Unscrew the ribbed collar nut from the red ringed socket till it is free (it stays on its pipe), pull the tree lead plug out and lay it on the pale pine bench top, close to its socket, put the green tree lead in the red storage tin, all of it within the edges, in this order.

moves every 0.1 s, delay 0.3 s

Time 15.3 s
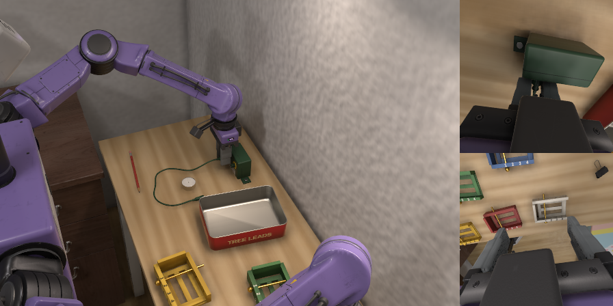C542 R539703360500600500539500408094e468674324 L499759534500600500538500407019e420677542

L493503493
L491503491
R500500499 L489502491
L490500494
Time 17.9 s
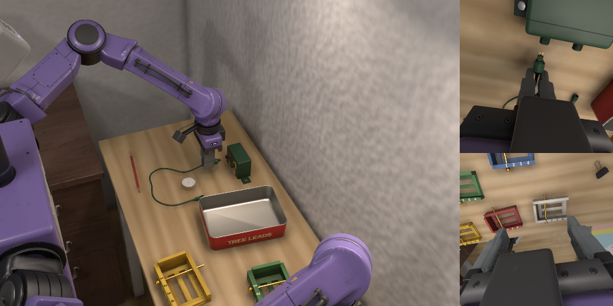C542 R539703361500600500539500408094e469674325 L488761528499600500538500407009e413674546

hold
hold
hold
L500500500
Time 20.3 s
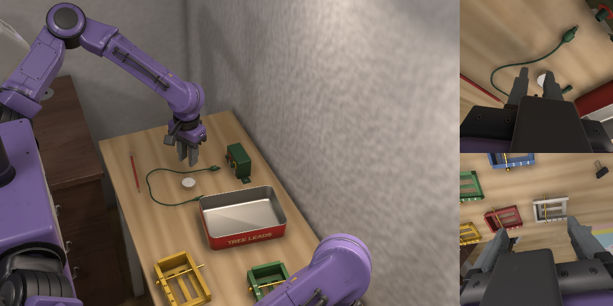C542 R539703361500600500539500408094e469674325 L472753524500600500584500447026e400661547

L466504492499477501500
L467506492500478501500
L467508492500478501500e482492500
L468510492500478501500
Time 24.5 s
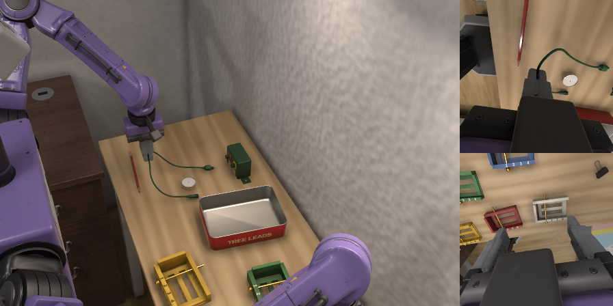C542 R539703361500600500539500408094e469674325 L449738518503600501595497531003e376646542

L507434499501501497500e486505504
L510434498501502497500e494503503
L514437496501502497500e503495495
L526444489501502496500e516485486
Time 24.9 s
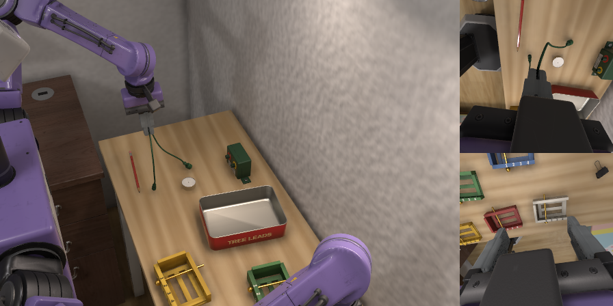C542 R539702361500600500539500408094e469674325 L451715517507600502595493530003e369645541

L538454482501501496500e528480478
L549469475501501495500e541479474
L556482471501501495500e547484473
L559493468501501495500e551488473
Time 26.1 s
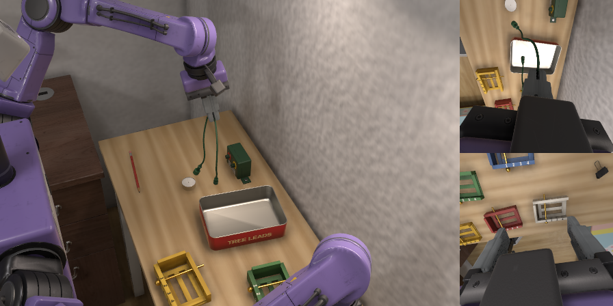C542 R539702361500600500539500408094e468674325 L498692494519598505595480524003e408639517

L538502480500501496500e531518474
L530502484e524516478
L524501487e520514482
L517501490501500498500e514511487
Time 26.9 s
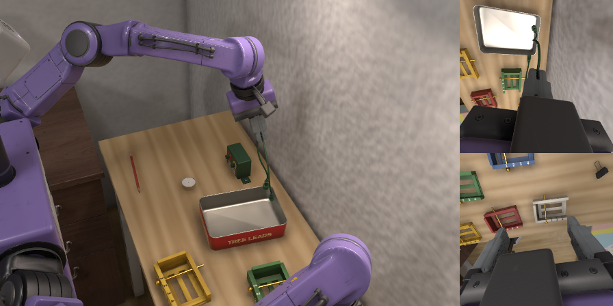C542 R540703361500600500539500408094e469674325 L521693481525597506594475522003e427649501

hold
hold
hold
hold
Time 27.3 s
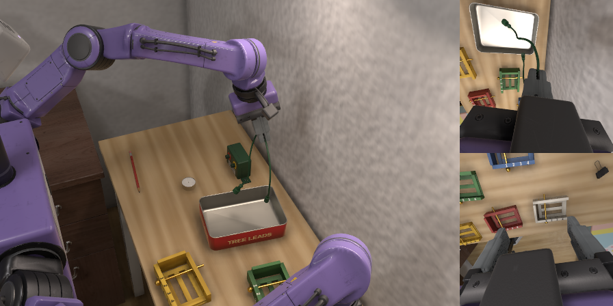C542 R539702361500600500539500408094e469674325 L522693481525597506594474522003e428649501

hold
hold
hold
hold
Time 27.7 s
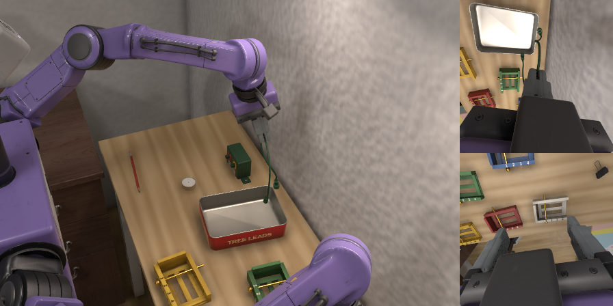C542 R539703361500600500539500408094e469674325 L522693481525597506594474522003e428649501

L500505501
L501511503
L502524506
L503534509500499500500
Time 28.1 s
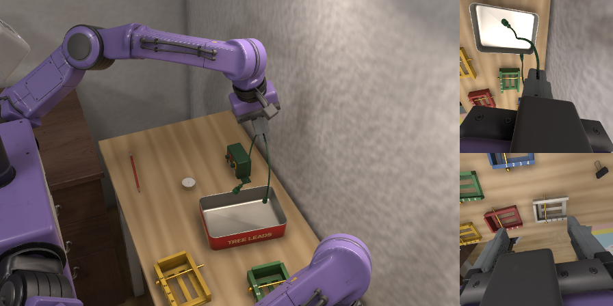C542 R539703361500600500539500408094e469674325 L522694481525597506594474522003e428649501

L502541514
L500542519
L497540523499500500500e499506522
L493539524499500501500e499507523
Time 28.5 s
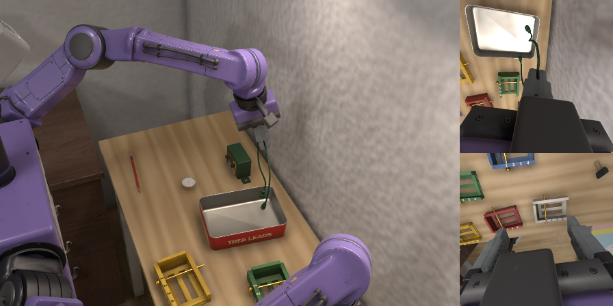C542 R539703361500600500539500408094e469674325 L523704483525597506594474523003e428651503

L490540517499500504500e501509519
L488542508499500506500
L485543499498500507500
L483543494498500507500
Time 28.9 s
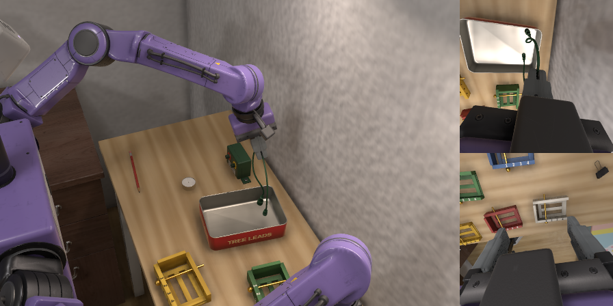C542 R539702361500600500539500408094e469674325 L520719491523597505594477523003e428653511

L479541491498500507500
L476540489498500507500e504508503
L475539488498500507500e503507504
L474538488498500507500e504508503
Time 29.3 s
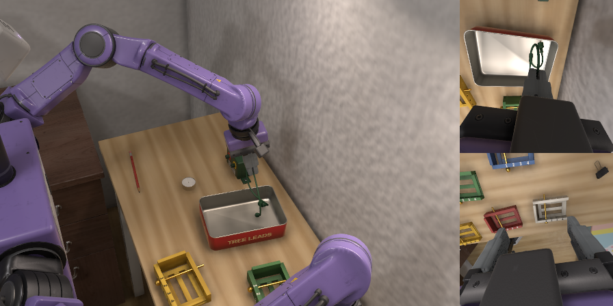C542 R540703361500600500539500408094e468674325 L516732490515599503596484524003e430656512

L475538488499500507500e504507501
L474539488499500507500e506509500
L475539488499500506500e506509500
L476537488498500505500
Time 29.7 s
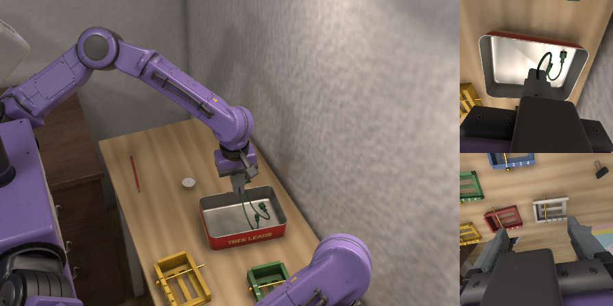C542 R539703361500600500539500408094e469674325 L507746486507600501597493524003e431658513

L479533489
L482527491499500502500
L487519494
L492513497
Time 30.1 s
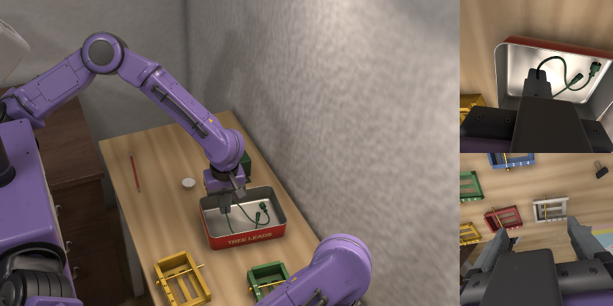C542 R539703361500600500539500408094e468674325 L498760481501600500597499524003e433661513

hold
hold
L499500500
hold
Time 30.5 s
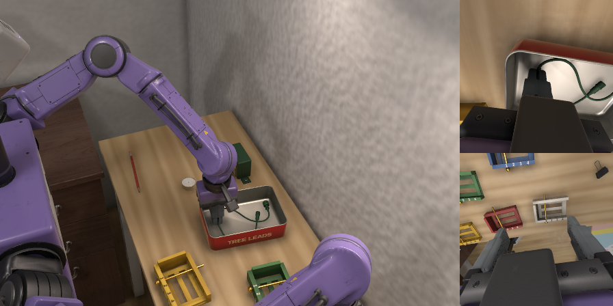C542 R539703361500600500539500408094e468674325 L495764480500600499597500524003e434662512

hold
hold
L500500500
hold
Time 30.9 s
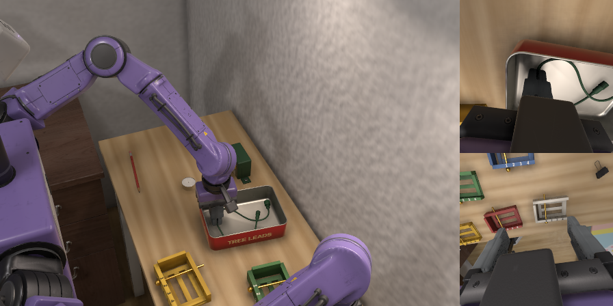C542 R539703361500600500539500408094e469674325 L495764480500600499597500524003e434662512

hold
hold
hold
L500500500500500500512
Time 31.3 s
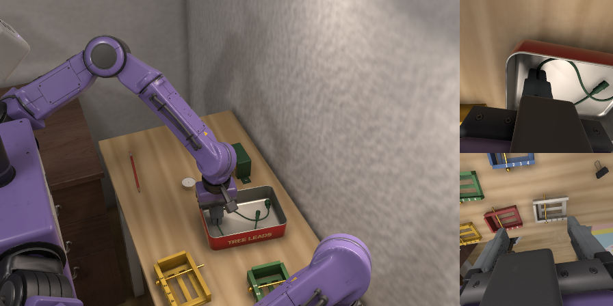C542 R539703361500600500539500408094e468674325 L495764480500600499597500524003e434662512

hold
hold
hold
L500499500
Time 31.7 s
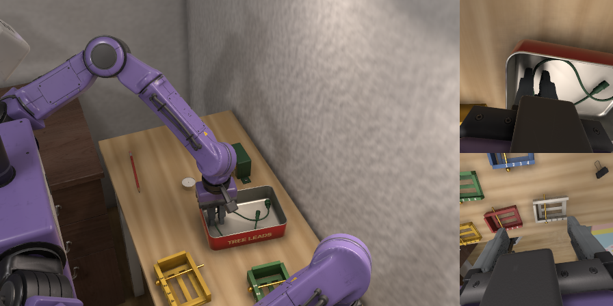C542 R539703361500600500539500408094e468674325 L495764480500600499597500524015e434662512

L500494500
L500486500
L502472501e492489504
L504459501e488485504
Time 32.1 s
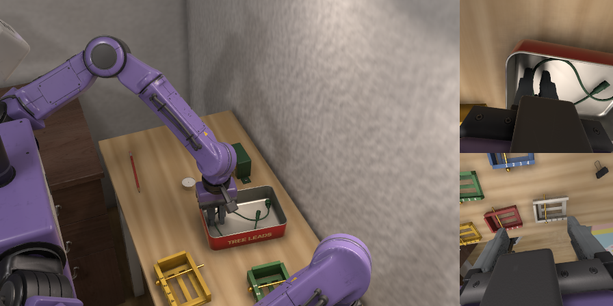C542 R539703361500600500539500408094e468674325 L495764480500600499597500524015e433662512

L507450502e488484503
L509447502e488484501
L510451503e491487499
L510456502500500500530e493490498
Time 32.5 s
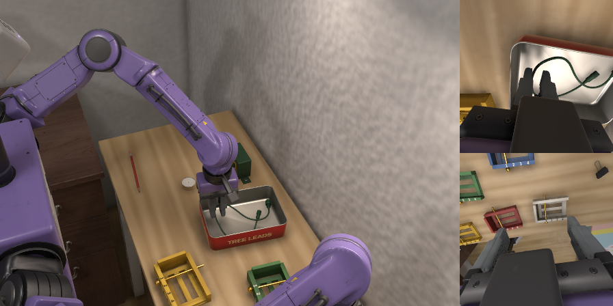C542 R539703361500600500539500408094e469674325 L496752480500600499597500524015e430657513

L508466502
L506476501
L503487501
hold
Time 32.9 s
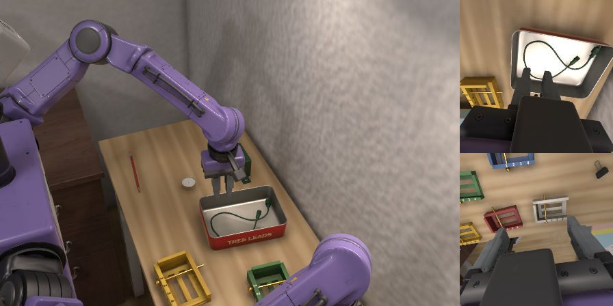C542 R539703361500600500539500408094e469674325 L500736481501600499597500524045e427653513

hold
hold
hold
hold
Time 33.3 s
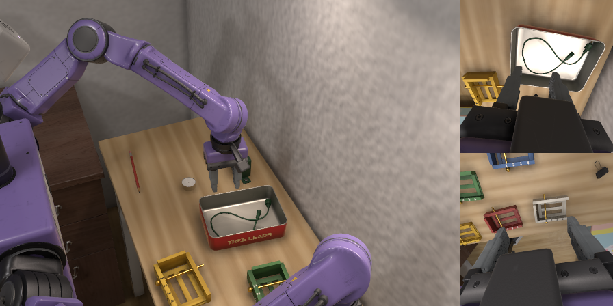C542 R539703361500600500539500408094e468674325 L501733481501600499597500524045e427652512

hold
hold
hold
hold
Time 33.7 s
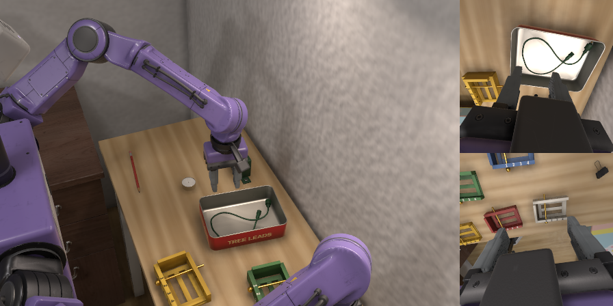C542 R539703361500600500539500408094e469674325 L501733481501600499597500524045e427652512

hold
hold
hold
hold
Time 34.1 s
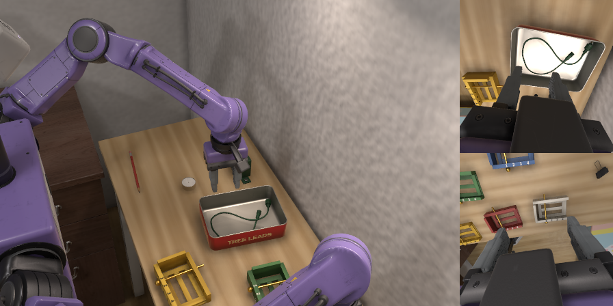C542 R539703361500600500539500408094e469674325 L501733481500600500597500524045e427652512

done
